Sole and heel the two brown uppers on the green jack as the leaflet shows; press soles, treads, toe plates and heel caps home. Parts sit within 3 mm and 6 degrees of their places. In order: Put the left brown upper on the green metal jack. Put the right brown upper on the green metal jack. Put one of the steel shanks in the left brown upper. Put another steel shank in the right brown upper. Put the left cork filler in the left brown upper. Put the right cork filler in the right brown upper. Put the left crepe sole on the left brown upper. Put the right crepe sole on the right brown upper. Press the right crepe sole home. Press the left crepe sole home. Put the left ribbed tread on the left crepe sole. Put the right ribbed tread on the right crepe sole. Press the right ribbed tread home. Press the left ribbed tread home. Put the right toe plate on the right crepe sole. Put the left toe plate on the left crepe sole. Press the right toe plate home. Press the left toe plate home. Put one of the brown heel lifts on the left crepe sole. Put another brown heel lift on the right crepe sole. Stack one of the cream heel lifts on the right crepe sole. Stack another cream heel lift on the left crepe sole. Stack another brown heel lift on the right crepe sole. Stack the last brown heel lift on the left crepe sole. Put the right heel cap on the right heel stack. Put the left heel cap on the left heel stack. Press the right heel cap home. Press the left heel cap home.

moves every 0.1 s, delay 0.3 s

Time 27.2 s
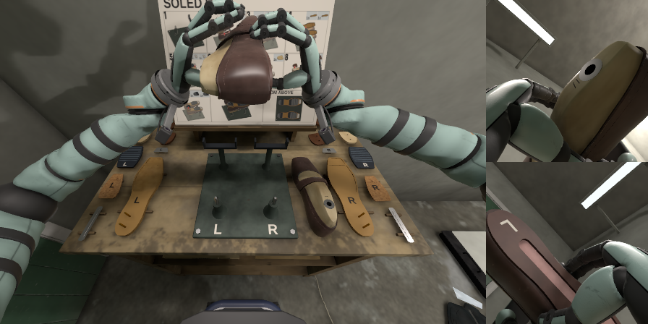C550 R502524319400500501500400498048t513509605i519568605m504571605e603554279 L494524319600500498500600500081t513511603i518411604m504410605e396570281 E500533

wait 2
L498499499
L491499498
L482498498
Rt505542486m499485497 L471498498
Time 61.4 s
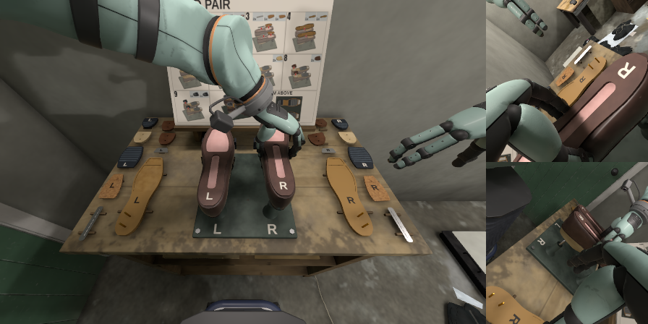C550 R573554293500600500400500502080t512489603i517589604m503590605e625524230 L514564308500600500400500501046t511491604i517434605m503430605e433493276 E500533

hold
hold
L500501496501500501500
L501504495502501501500
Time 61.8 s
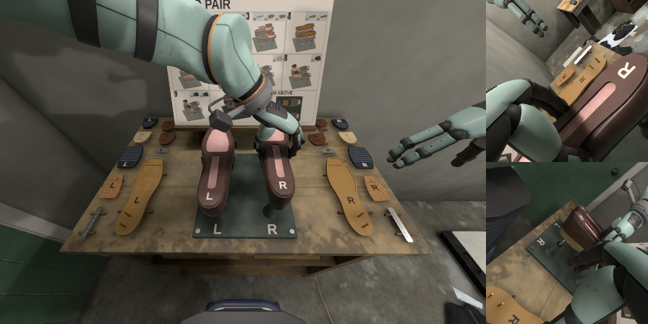C550 R573554293500600500400500502080t512489603i517589604m503590605e625524231 L514564308500600500400500502046t512491604i517434605m503430605e433493276 E500533

L501503496502501500500
L500500499
L498499499
L497499498
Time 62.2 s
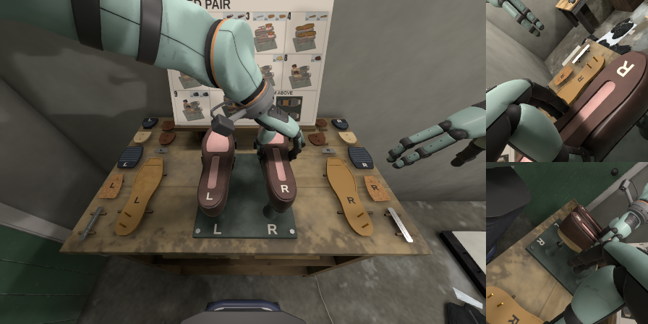C550 R573554293500600500400500502080t512489603i517589604m503590605e625524231 L514566308499600501400499502046t513491605i517433605m503430605e434492276 E500533

L498499497
L500498497t503458486
L501498498
L501498500
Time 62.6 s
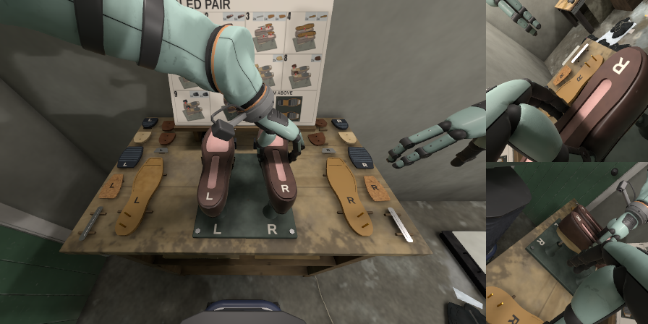C550 R573554293500600500400500502080t512489603i517589604m503590605e625524231 L514567307499600501400499502046t514491605i517433605m503431605e433493276 E500533

L500499501
L498500500
L497503499
L498507498
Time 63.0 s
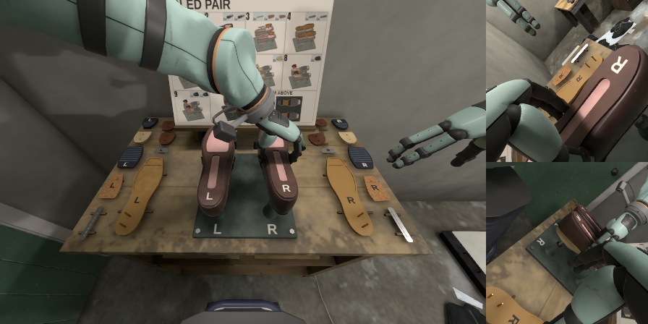C550 R573554293500600500400500502080t512489603i517589604m503590605e625524231 L515567307499600501400499502046t513491605i517433605m503431605e434493276 E500533

L499509497
L499512497
L498513497
hold
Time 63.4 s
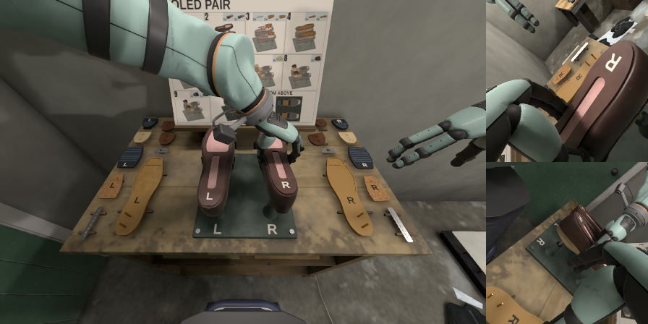C550 R573554293500600500400500502080t512489603i517589604m503590605e625524231 L514569308499600502400499502046t513491605i516433605m503431605e434493277 E500533

hold
hold
L498505498
L498499498500500500500
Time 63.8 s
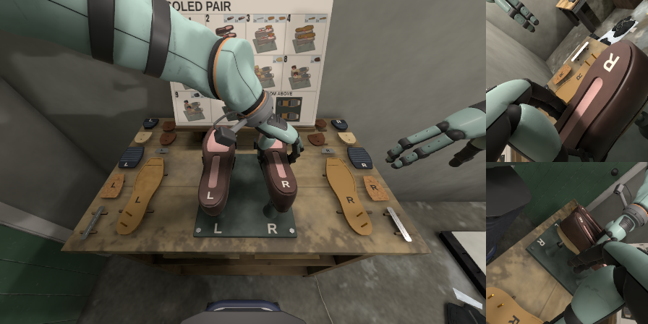C550 R573554294500600500400500502080t512489603i517589604m503590605e625524232 L515569309500600502400500502046t511491604i516433605m503431605e434494278 E500533

L499493498503500500500
L498489497506501500500
L498488495508502500500
L499490495510502500500
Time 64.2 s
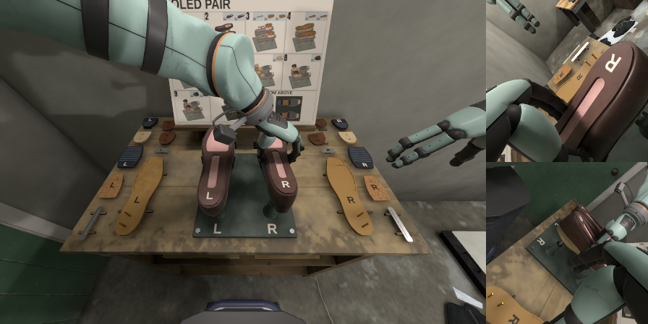C550 R573554294500600500400500502080t512489603i517589604m503590605e625524231 L514568308500600502400500502046t512491604i516434605m503432605e434493277 E500533

L500492496511502500500
L499494497509502500500
L499495498505501500500
hold
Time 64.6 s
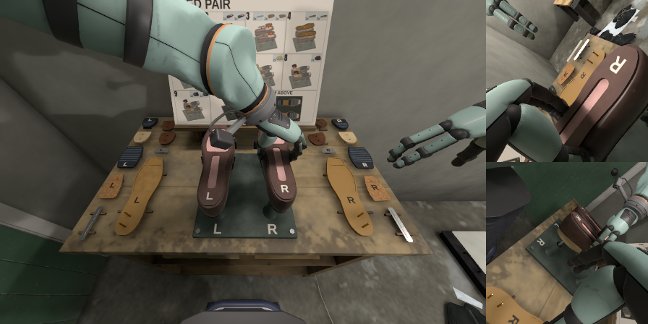C550 R573553293500600500400500502080t512489603i517589604m503590605e625524231 L514565307500599515400499504046t513491605i517434605m503431605e434489272 E500533

hold
hold
L499499499499500499500
L499500500496501499500
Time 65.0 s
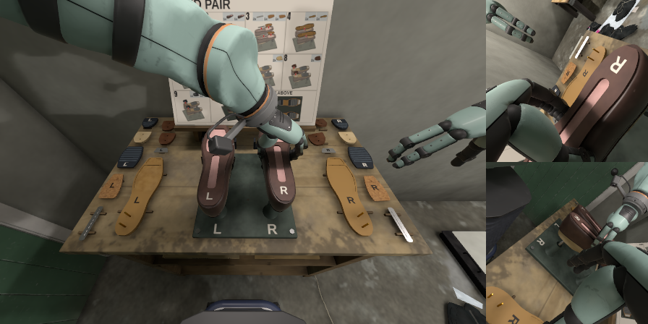C550 R573554293500600500400500502080t512489603i517589604m503590605e625524231 L514564307500598522400499505046t513491605i517434605m503431605e434486269 E500533

L499500500495501500500
L499500500496500500500
hold
hold
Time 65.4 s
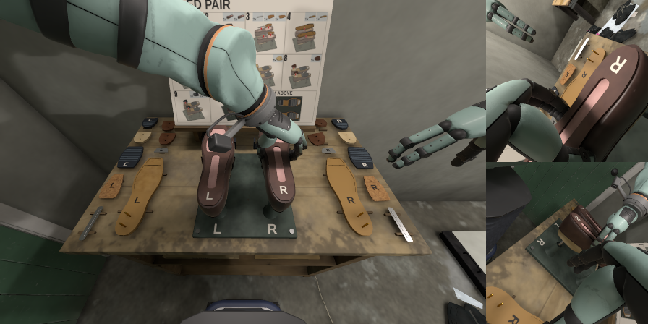C550 R573554293500600500400500502080t512489603i517589604m503590605e625524231 L514565307501598518400500506046t513491605i517434605m503431605e434488271 E500533

hold
hold
L498498499499500500500
L498499499498500500500t502458486
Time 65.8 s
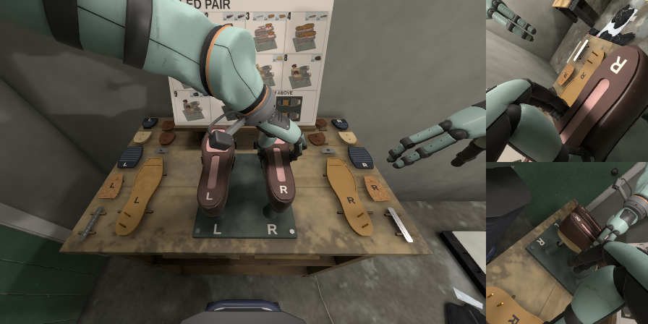C550 R573554293500600500400500502080t512489603i517589604m503590605e625524231 L514565307500599515400500506046t513491605i517434605m503431605e433489272 E500533

L499500499
hold
L498499498
hold
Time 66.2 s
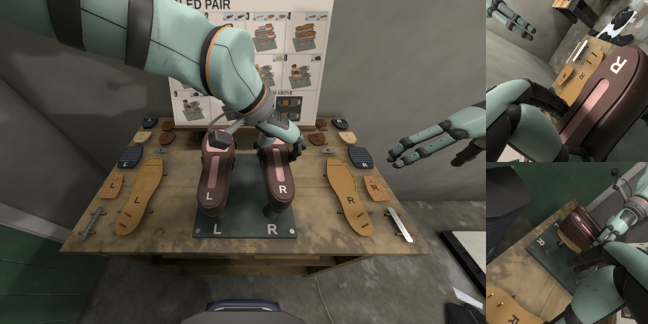C550 R573554293500600500400500502080t512489603i517589604m503590605e625524231 L514566308500599513400500506046t513491605i517434605m503431605e433490273 E500533

L499498497
L500499497
L500499498
L500499499
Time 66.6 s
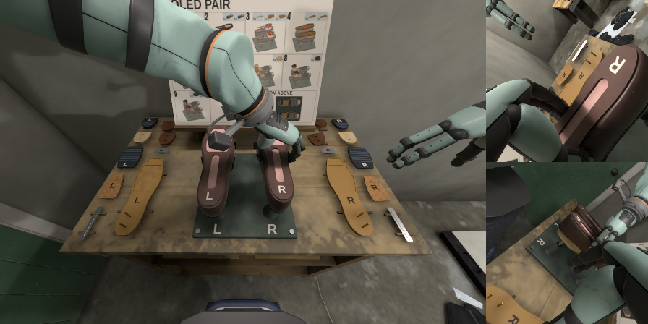C550 R573554293500600500400500502080t512489603i517589604m503590605e625524231 L514567307500599513400500506046t512491604i516434605m503431605e433490273 E500533

L499500499
L498500499
L498501498
L498502498
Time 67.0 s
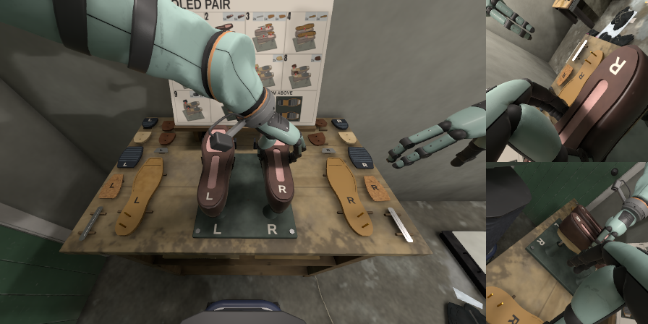C550 R573554293500600500400500502080t512489603i517589604m503590605e625524231 L514567307500599513400500506046t511491604i516434605m503431605e434490273 E500533

hold
hold
hold
L499501498501500500500
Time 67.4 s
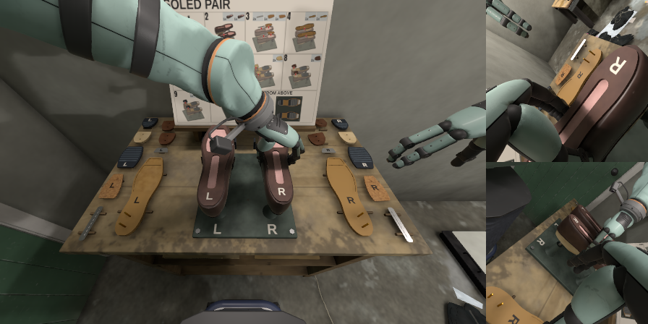C550 R573554293500600500400500502080t512489603i517589604m503590605e625524231 L514568307500599513400500506046t511491604i516433605m503431605e434491274 E500533

L499504498
L499506498501499500500
L499506498
L499502498501500500500t505458486
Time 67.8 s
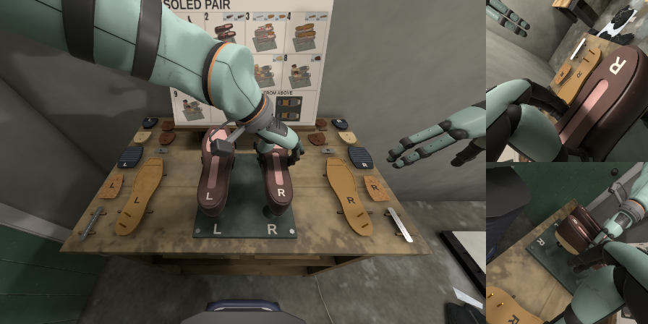C550 R573554293500600500400500502080t512489603i517589604m503590605e625524231 L514570307501599514400500506046t511491604i516433605m503431605e434491274 E500533

L499499498
hold
hold
hold
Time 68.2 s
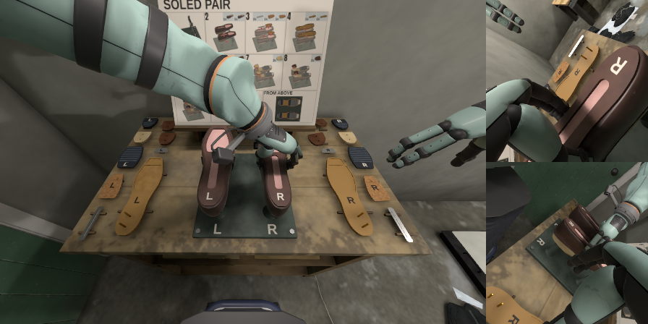C550 R573554293500600500400500502080t512489603i517589604m503590605e625524231 L514572307501599515400500505046t512491604i517434605m503431605e435491275 E500533

hold
L499499499
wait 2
Lt502477497i500515498m500508499
Lt500499500i500501500m500501500
Lt500501500i500499500m500499500
Li500499500
Lt500499500i500499500m500499500
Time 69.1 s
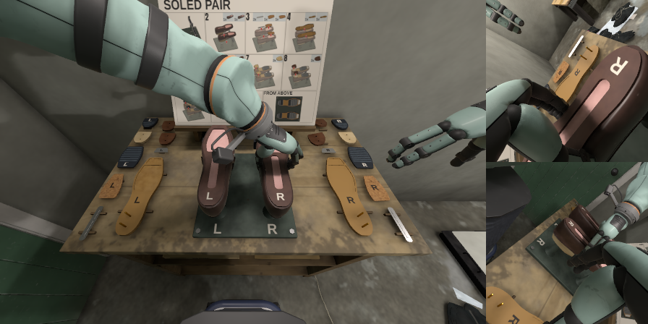C550 R573554293500600500400500502080t512489603i517589604m503590605e625524231 L514572307501599515400500505050t512493605i516432605m504429605e435491275 E500533

Lt500499500i500499500m500498500
Lt500506499i500493500m500492500
L500499499t500510499i501485499m500485500
Lt500515498i501482498m500483500
Lt500509500i501489499m500490500
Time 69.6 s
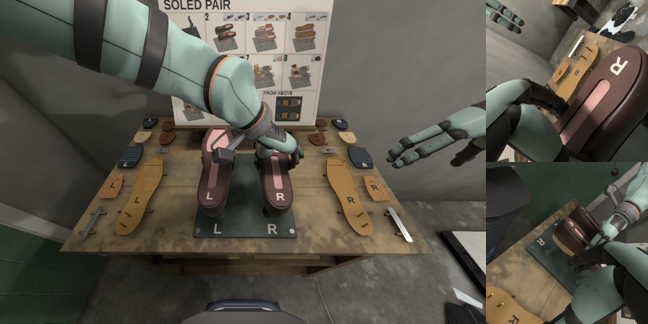C550 R573554293500600500400500502080t512489603i517589604m503590605e625524231 L514572307501599515400500505057t512497604i516429605m504427605e435491275 E500533

Lt500503500i501498500m500497500
Lt500498501m500502500
Lm500503500
hold
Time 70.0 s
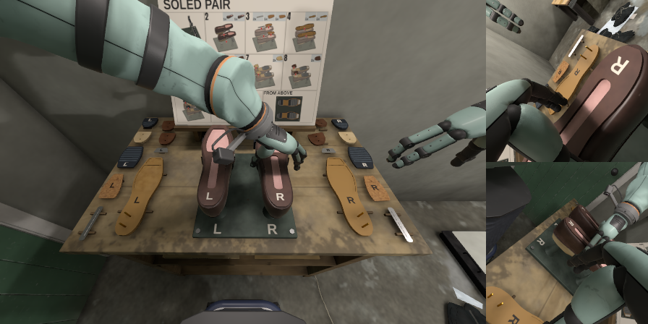C550 R573554293500600500400500502080t512489603i517589604m503590605e625524231 L514572307500599515400500505081t512510603i517411604m504410605e435491275 E500533

hold
hold
hold
hold
